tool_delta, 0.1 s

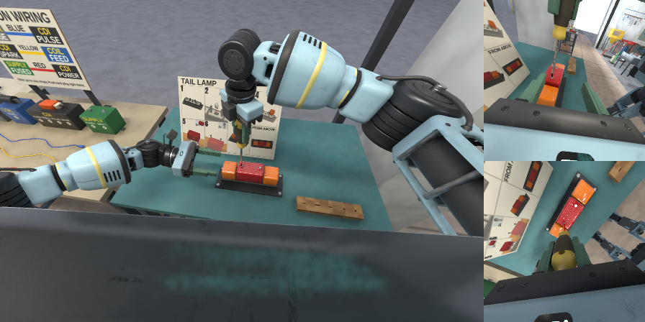R -2 343 365, 0 100 1, 60 0 -80, 32. L -86 449 343, 99 16 -7, -7 0 -100, 70. Base. Head 4 52. Camera 596, 0 79 62, 100 0 0

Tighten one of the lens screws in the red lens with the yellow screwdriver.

R501501498500500445492 L500500500
